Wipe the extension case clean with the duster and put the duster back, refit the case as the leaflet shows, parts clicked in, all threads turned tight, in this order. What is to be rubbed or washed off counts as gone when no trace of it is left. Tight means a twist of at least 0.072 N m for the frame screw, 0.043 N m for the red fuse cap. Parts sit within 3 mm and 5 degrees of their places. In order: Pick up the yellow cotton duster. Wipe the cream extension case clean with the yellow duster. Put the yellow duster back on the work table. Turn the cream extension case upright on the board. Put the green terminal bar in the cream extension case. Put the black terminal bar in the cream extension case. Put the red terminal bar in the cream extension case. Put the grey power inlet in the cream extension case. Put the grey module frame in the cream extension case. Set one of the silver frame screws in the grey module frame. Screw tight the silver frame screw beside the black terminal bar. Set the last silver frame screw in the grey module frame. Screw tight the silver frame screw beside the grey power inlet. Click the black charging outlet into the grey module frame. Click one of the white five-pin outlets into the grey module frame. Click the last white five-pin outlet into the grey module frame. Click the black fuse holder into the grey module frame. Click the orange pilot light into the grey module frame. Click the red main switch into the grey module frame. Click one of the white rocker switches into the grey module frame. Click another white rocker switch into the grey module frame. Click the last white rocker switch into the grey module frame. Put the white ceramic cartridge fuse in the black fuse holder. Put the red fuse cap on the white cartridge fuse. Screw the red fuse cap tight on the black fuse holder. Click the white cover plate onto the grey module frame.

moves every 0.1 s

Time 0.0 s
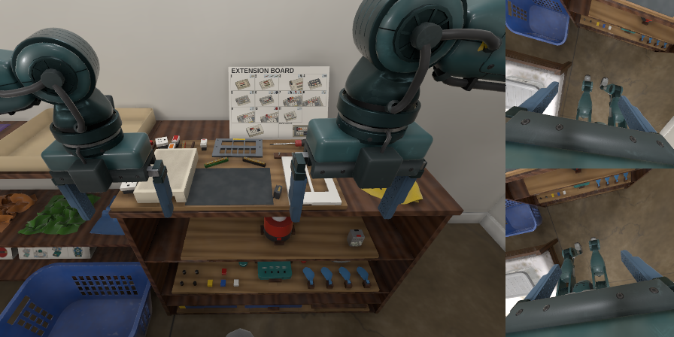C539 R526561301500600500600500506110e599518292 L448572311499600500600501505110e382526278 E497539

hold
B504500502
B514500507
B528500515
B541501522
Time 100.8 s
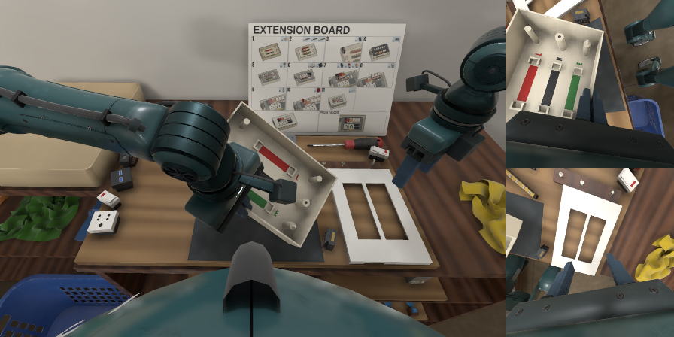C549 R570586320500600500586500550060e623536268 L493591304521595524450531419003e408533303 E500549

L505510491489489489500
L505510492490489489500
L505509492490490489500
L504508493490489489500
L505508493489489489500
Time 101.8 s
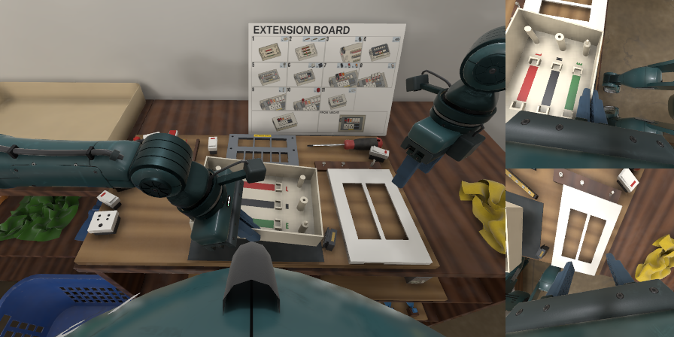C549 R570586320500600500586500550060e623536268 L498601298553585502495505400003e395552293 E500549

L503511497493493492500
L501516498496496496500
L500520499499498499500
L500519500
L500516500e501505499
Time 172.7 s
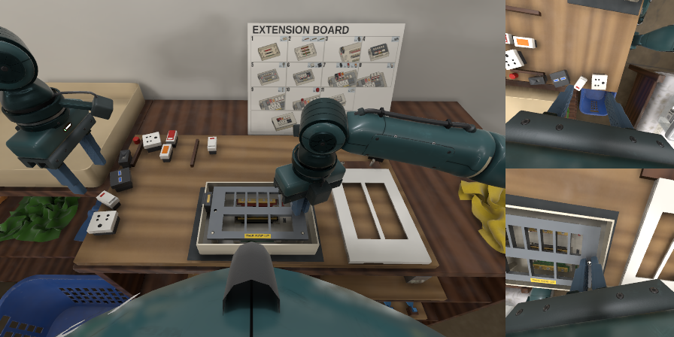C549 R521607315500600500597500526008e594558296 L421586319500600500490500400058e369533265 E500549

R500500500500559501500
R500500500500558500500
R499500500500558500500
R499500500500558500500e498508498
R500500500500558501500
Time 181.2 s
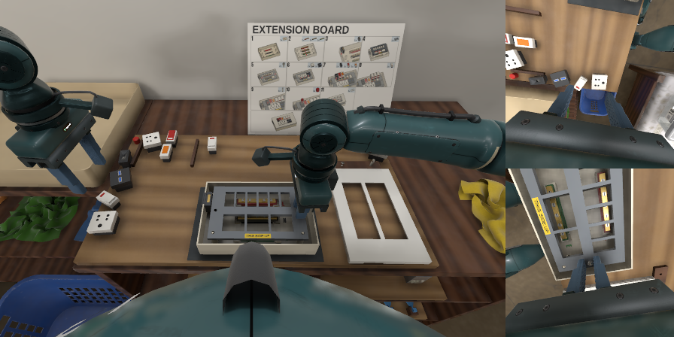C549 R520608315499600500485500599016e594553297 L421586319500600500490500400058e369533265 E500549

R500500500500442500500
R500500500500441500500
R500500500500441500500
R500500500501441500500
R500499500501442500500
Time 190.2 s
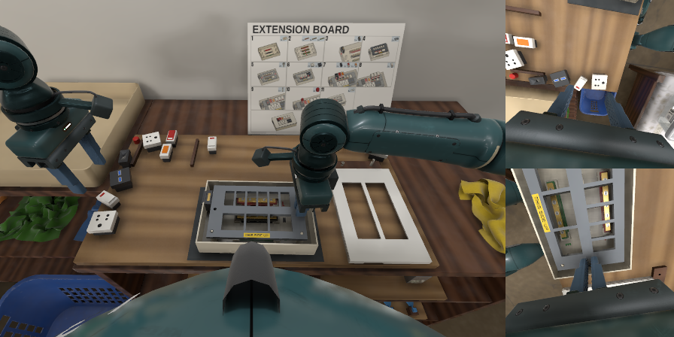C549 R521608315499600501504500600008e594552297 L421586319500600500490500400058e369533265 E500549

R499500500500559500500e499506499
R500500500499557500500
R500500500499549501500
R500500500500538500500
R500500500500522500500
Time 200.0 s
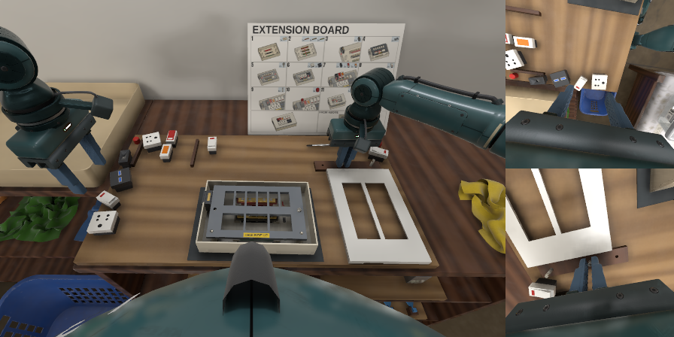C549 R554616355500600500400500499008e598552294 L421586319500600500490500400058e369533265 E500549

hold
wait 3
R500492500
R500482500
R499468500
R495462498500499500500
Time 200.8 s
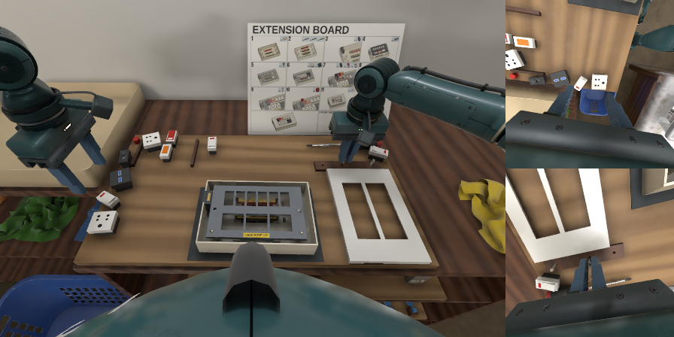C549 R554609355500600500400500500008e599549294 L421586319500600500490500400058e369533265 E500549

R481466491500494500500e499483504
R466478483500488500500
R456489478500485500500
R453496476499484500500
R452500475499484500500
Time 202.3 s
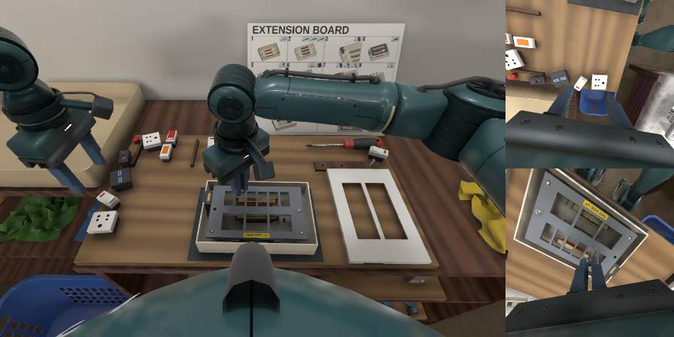C549 R488599320500600500430500429008e562547309 L421586319500600500490500400058e369533265 E500549

R464503482500487500500
R477507488500492500500
R489511494
R496509498
R499503500500500501500
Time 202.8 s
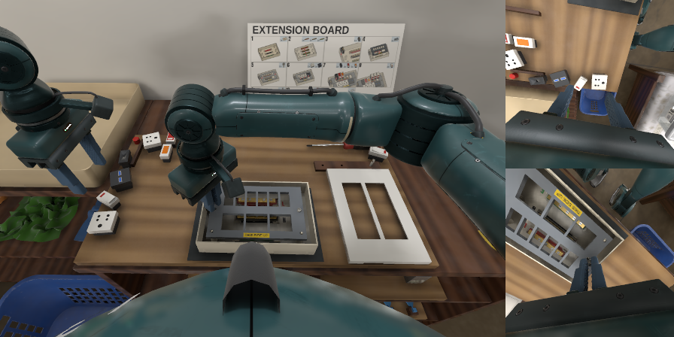C549 R477602314500600500439500421008e552549309 L421586319500600500490500400058e369533265 E500549

R500500500
hold
hold
hold
R501501502
R502502504499501500500
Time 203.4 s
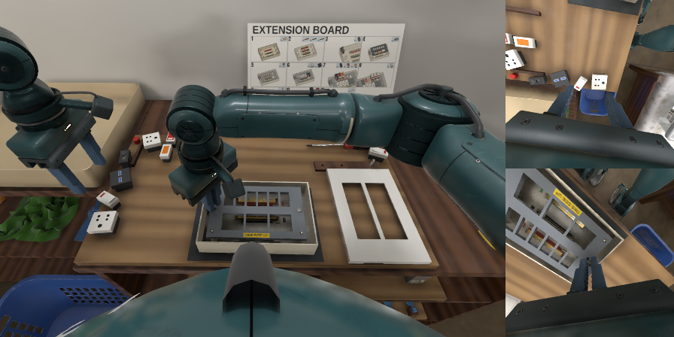C549 R477603315499600500440500420008e552549309 L421586319500600500490500400058e369533265 E500549

R502504505
R501505503500501500500
R500506501
R499506500
R499506499
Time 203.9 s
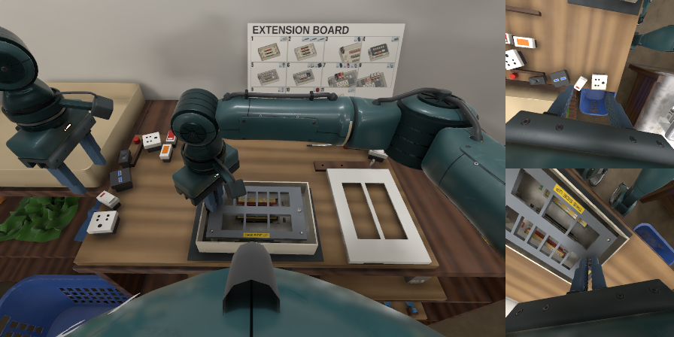C549 R477605316500600500438500421008e552550309 L421586319500600500490500400058e369533265 E500549

R500506500
R500506500
R500505500
R500505500
hold
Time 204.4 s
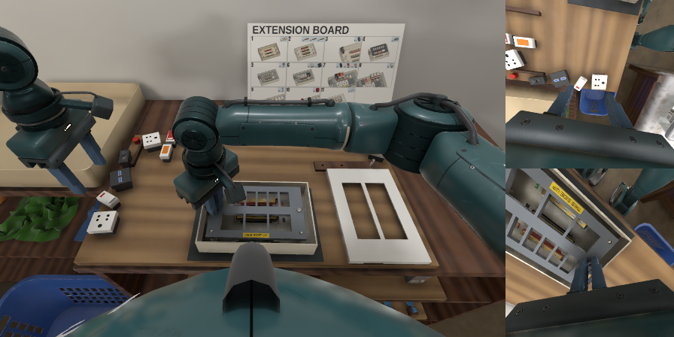C549 R477608316500600500438500421008e552552309 L421586319500600500490500400058e369533265 E500549

hold
R500500500
hold
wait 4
R500500500500514500500
R500500500500529500500
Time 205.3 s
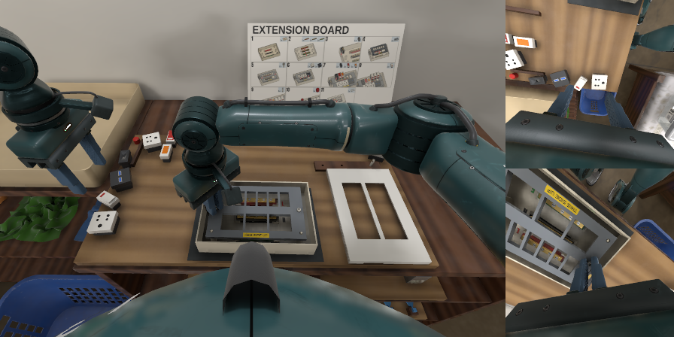C549 R477608316499600500429500430008e552552309 L421586319500600500490500400058e369533265 E500549

R500500500500543500500
R500500500499551499500
R500500500499556499500
R500500500500557499500
R500500500500556499500e500506498
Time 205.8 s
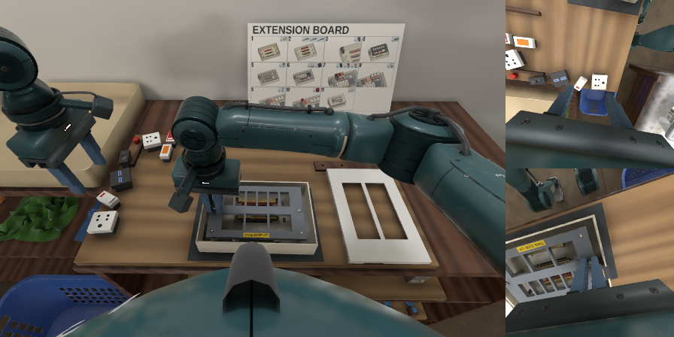C549 R477608316500600500401500516008e552556308 L421586319500600500490500400058e369533265 E500549

R500500500500556499500
R501500500500557499500
R500500500500557500500
R500500500500557500500
R500500500499556499500e499508497
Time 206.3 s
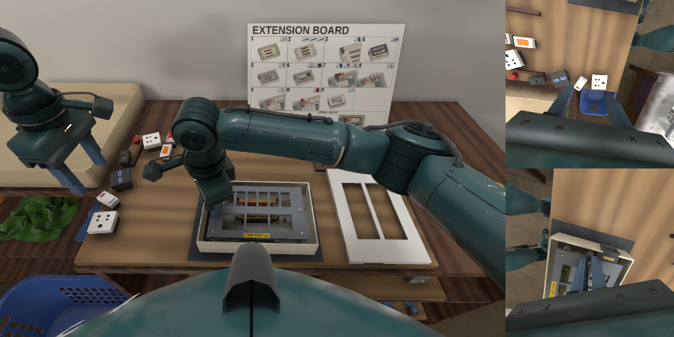C549 R477608316500600500461500592008e551561306 L421587319500600500490500400058e369533265 E500549

R500500500499556500500
R500500500500557500500
R500500500500557499500
R500500500499556499500
R500500500499556500500e501501500
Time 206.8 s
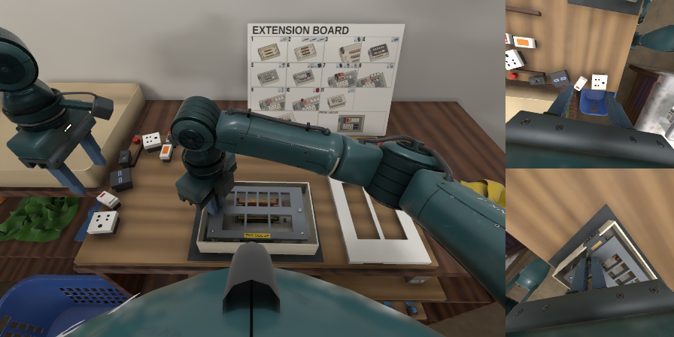C549 R477608316500600499557500582008e550567304 L421587319500600500490500400058e369533265 E500549

R500500500500557500500
R500500500500557500500e502498501
R500500499500557500500e501498501
R500501500500557500500
R500501500500556500500e500500500
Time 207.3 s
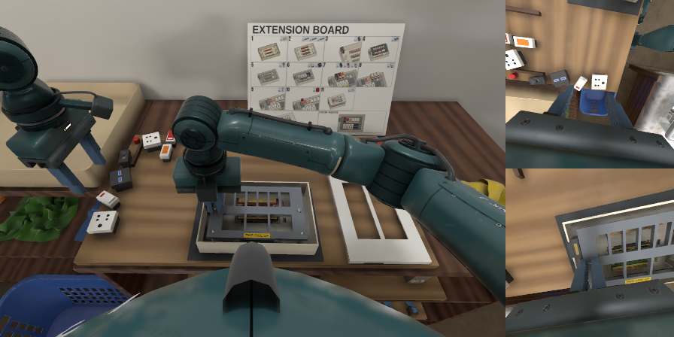C549 R477608316499600500600501494008e551566304 L421586319500600500490500400058e369533265 E500549

R500501500500556500500e500498501
R500501500499557499500e499500500
R500501500499557499500e499500500
R499501500500555500500
R499501500500548500500
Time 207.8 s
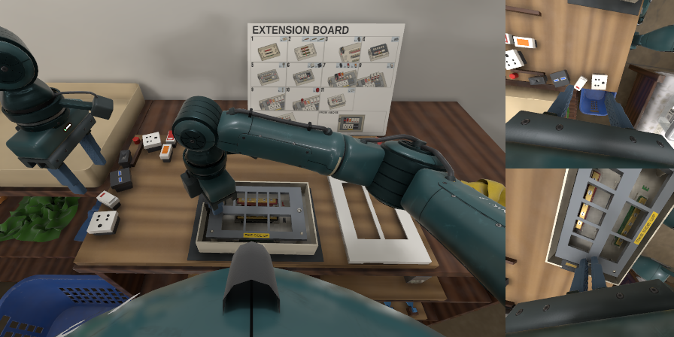C549 R477608316500600500549500413008e551566304 L421586319500600500490500400058e369533265 E500549

R499501500500536500500e498506497
R500501500500508500500
R500501500500480500510
R500501500500459500508
R500500500500448500500
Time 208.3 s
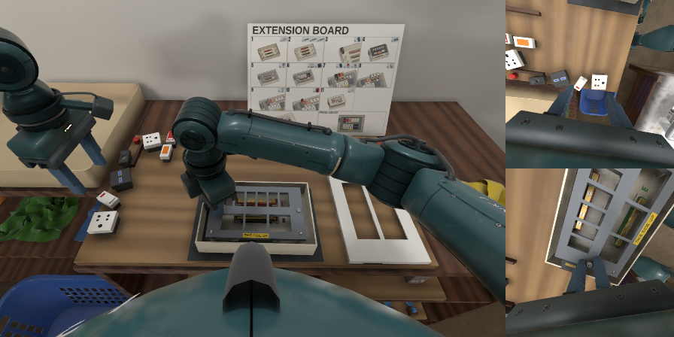C549 R477608316500600500564500424016e550566304 L421586319500600500490500400058e369534265 E500549

R499500500500442501500
R499499500500441501500
R500499500500441500500e502487505
R500500500500442500500
R500500500500442500500
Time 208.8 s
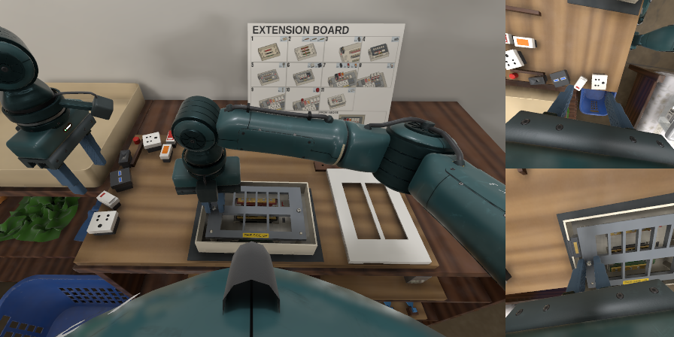C549 R477608316500600499598500518016e552560306 L421586319500600500490500400058e369533265 E500549

R500500500500441500500
R500499500500441501500e502487504
R500500500500442501500
R500500500500442500500
R500500500500442500500
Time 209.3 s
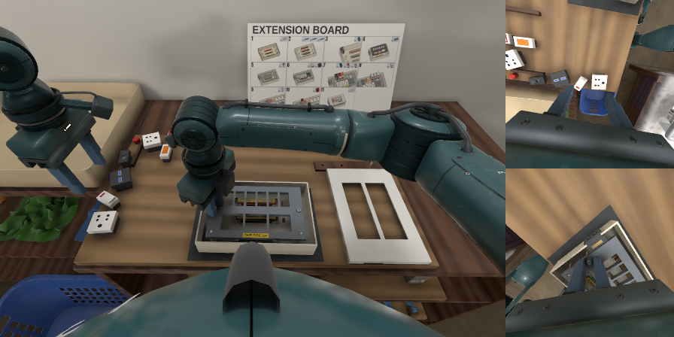C549 R477608316500600499534501594016e552555308 L421586319500600500490500400058e369533265 E500549

R500499500500441501500
R500500500500441501500
R500500500501442500500
R500500500501442500500e500490502
R500500500500441501500
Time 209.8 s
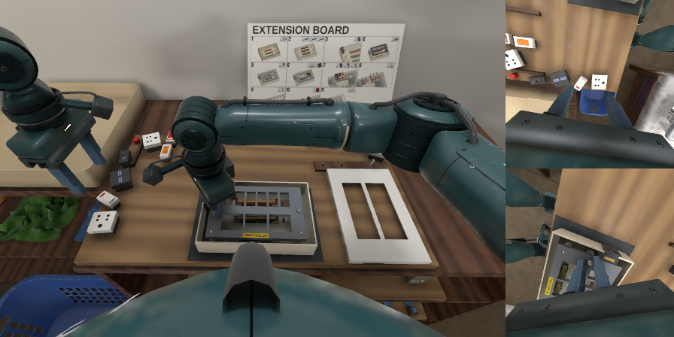C549 R477608316500600500435500576016e552551309 L421586319500600500490500400058e369534265 E500549

R500500500500441501500
R500500500500442500500
R500500500500442500500
R500500500500442500500
R500500500500441501500e501494501
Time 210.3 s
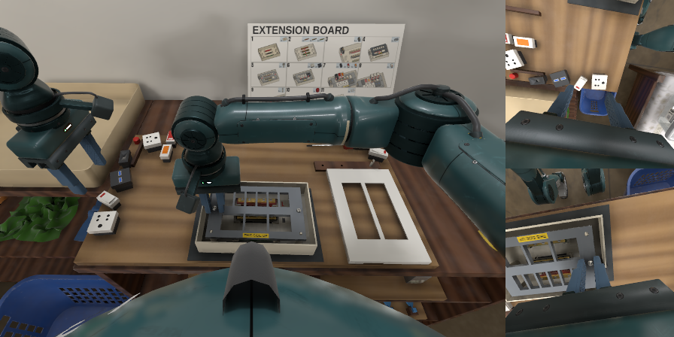C549 R477608316500600499402500482016e552549309 L421586319500600500490500400058e369533265 E500549

R500500500500441501500
R500500500500443501500
R500500500501451501500
R500500500501462500500
R500500500500478500500
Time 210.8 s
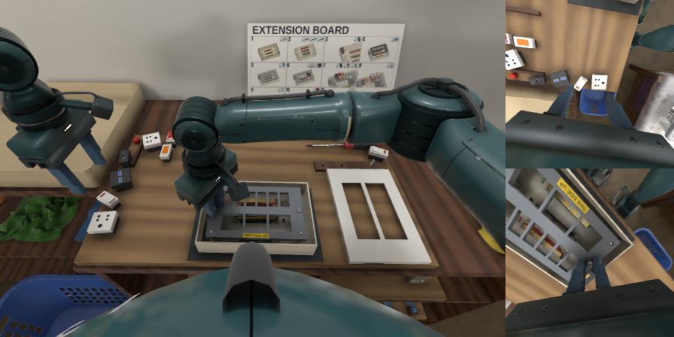C549 R477608316500600500449500414016e552547310 L421586319500600500490500400058e369533265 E500549

R500500500
hold
hold
R500500500500514500484e501498500
R500499500501530500500
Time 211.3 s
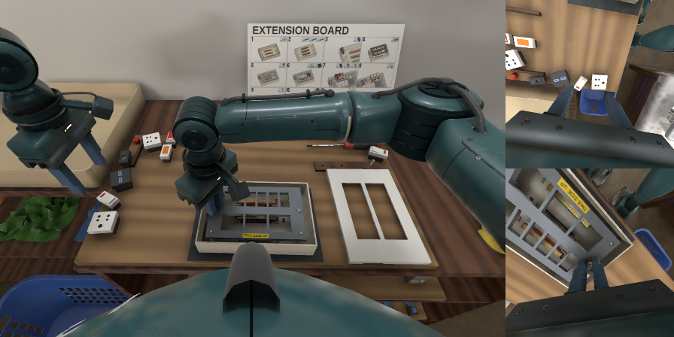C549 R477608316500600500441499420009e552547310 L421587319500600500490500400058e369534265 E500549

R500499500501544500500
R500500499500553500500
R500500500500557500500e500503500
R500500500500558500500
R500500500499559500500
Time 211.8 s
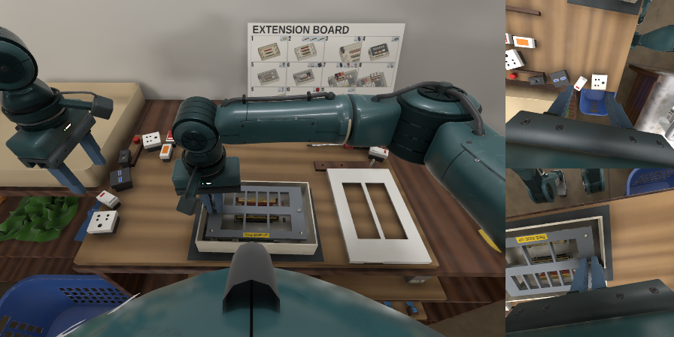C549 R477607316499600501400499503008e552548309 L421586319500600500490500400058e369533265 E500549

R500500500499559500500
R500500500500558500500e500504499
R500500500500558500500
R501500500499559500500
R501500500499559500500
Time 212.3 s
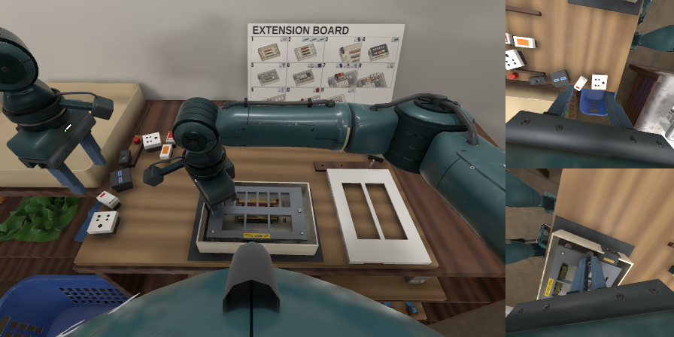C549 R477608316499600500453499588008e552552309 L421587319500600500490500400058e369533265 E500549

R500500500499559500500e500505499
R500500500500558500500
R500500500499558500500
R500500499499558500500
R500500499499559500500
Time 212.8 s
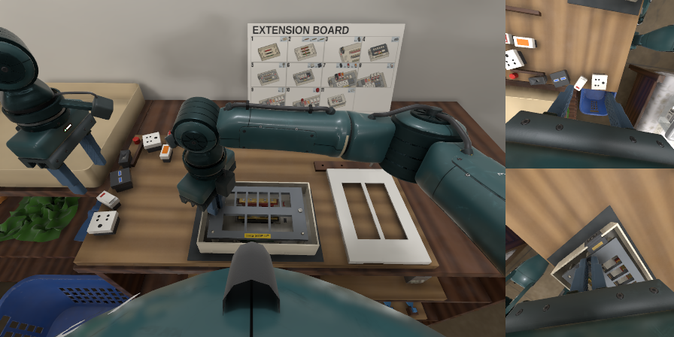C549 R477608316499600500552500585008e552556308 L421586319500600500490500400058e369533265 E500549

R500500500500559500500e499507498
R500500500499559500500
R499500500499558500500
R499500500500558500500
R499500500500558500500
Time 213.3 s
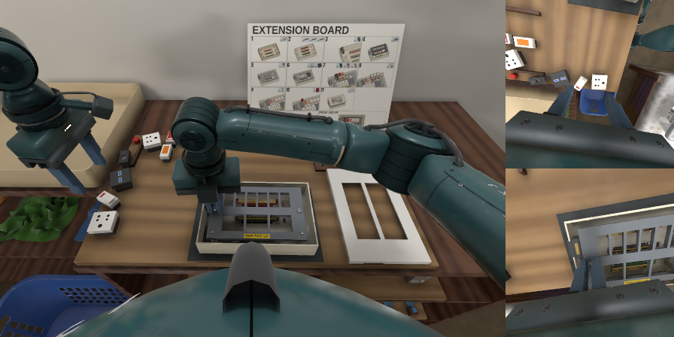C549 R477608316500600500600500497008e551561306 L421586319500600500490500400058e369533265 E500549

R500500500500559500500e499511496
R500500500500559501500
R500500500500558501500e499510496
R500500500500557500500
R499500500500549500500
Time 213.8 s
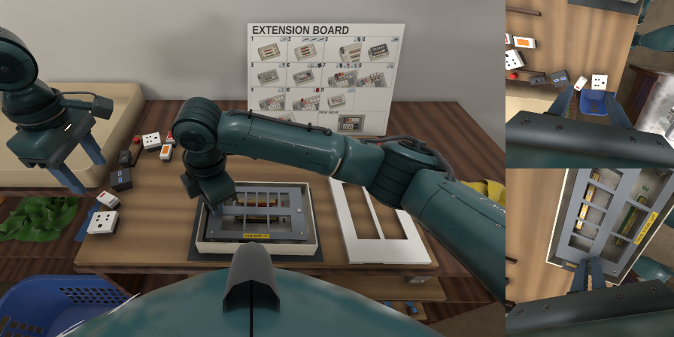C549 R477608316500600500549500413008e551567304 L421586319500600500490500400058e369533265 E500549

R499500500500536500500
R500500500500508500500
R500500500500480500510
R500500500500458500508e504488506
R500500500500447500500
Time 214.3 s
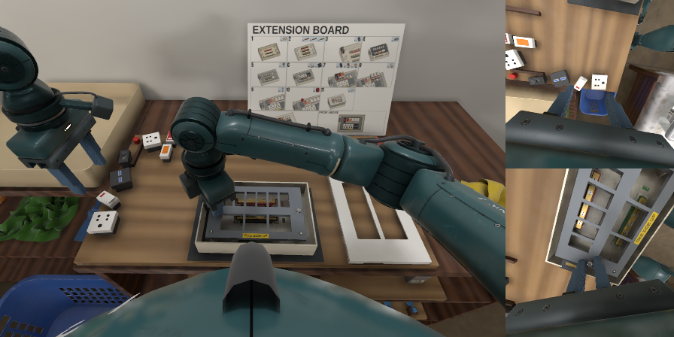C549 R477608316500600500565500424016e550566304 L421586319500600500490500400058e369533265 E500549

R501500500500443500500
R500500499500442500500
R500500500500441500500
R500500500500441500500e502488504
R500500500500442500500
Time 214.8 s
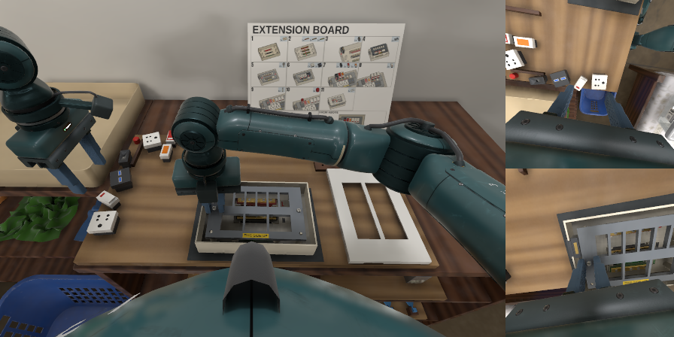C549 R477608316500600500598500518016e552561306 L421586319500600500490500400058e369534265 E500549

R500500500500442500500
R500500500500442500500
R500500500500442500500e502489503
R500500500500441500500
R500500500500441500500
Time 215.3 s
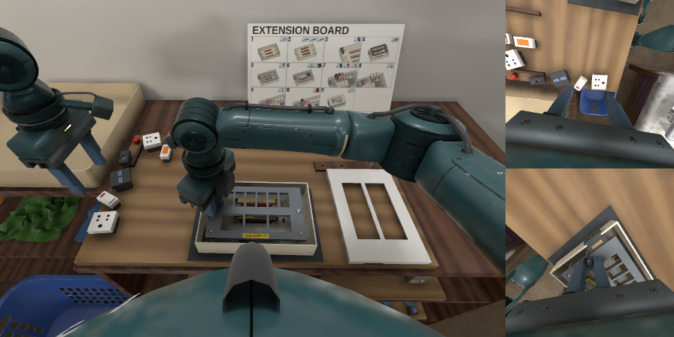C549 R477608316500600500533500594016e552555308 L421586319500600500490500400058e369533265 E500549

R500500500500442500500
R500500500500442500500
R500500500501441500500
R500500500501441500500e501491502
R500500500500442500500
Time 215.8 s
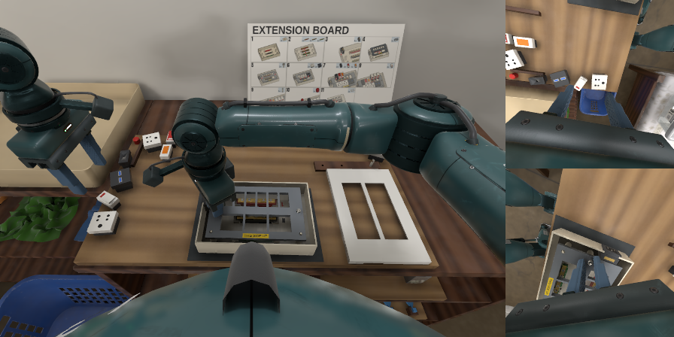C549 R477608316500600500435499576016e552552309 L421586319500600500490500400058e369533265 E500549

R500500500500442500500
R500500500500442500500
R500500500500441500500
R500500500500441500500e501493501
R500500500500441500500
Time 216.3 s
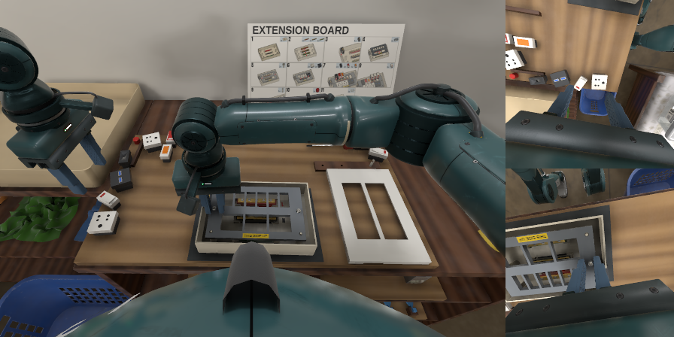C549 R477608316500600500402500482016e552549309 L421586319500600500490500400058e369534265 E500549

R500500500501442501500
R500500500500443501500
R500500500500451500500
R500500500500462500500e499494501
R500500500501478500500
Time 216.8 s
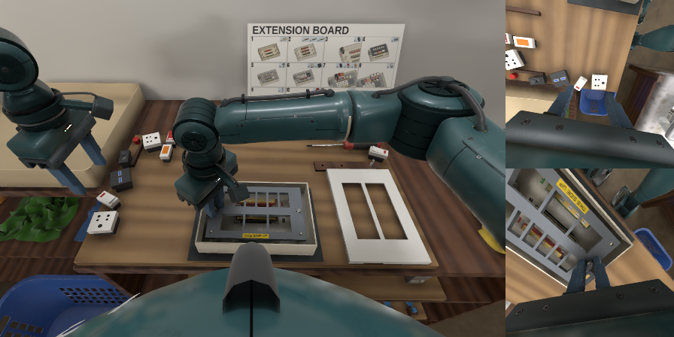C549 R477608316499600500449500414016e552546310 L421586319500600500490500400058e369533265 E500549

hold
R500500500500499500500
hold
R500500500499503500484
R500500500499514500500
R500500500499528500500
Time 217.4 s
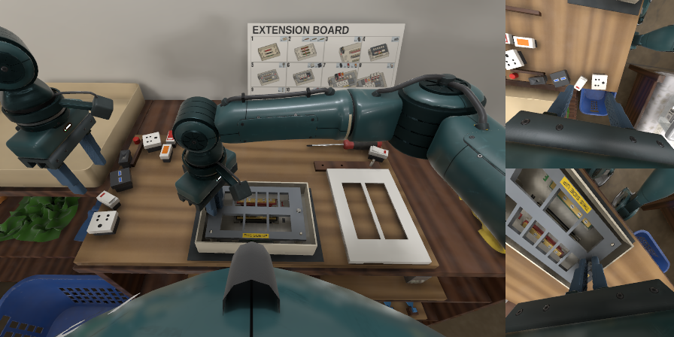C549 R477608316499600500445499417008e552546310 L421586319500600500490500400058e369533265 E500549

R500500500500543499500
R500500500500553499500
R500500500500557499500e499501500
R500500501500558500500
R500500501500559500500
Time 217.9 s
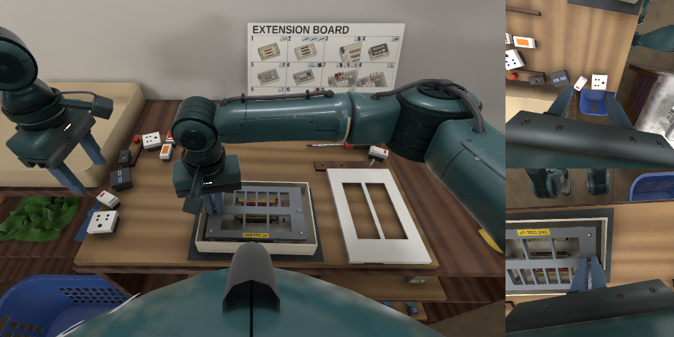C549 R477608316500600500400500492008e552547309 L421586319500600500490500400058e369533265 E500549

R500500500500559499500
R500500500499558499500
R500500500499558500500
R501500500500559500500e501504499
R501500499500559499500
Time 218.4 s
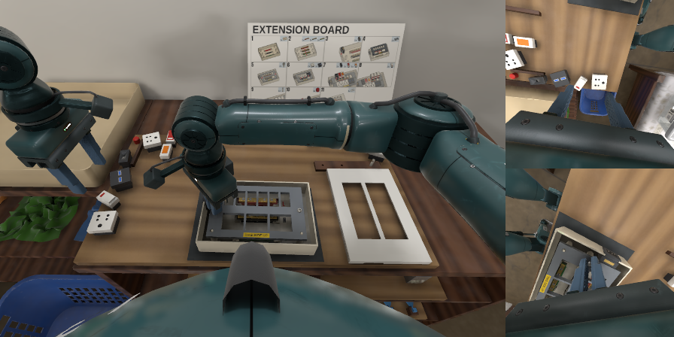C549 R477608316499600500444500583008e552551309 L421586319500600500490500400058e369533265 E500549

R500500500499558499500
R500500500499558500500
R500500500499559500500e500506499
R500500499499559500500
R500500499499559500500
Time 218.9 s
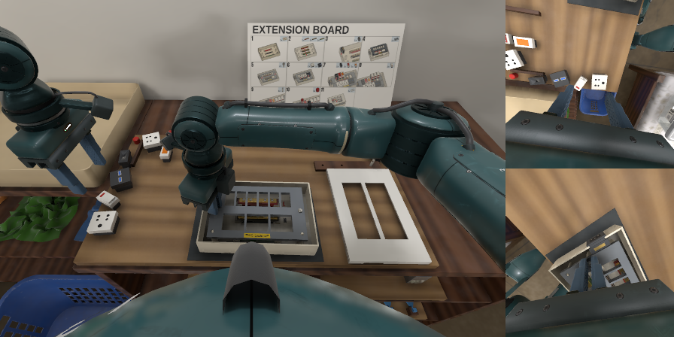C549 R477608316500600500543500590008e552554308 L421586319500600500490500400058e369533265 E500549

R500500499499559500500
R500500500499558500500e499507498
R499500500499558500500
R499500499499559500500
R500500499499559500500
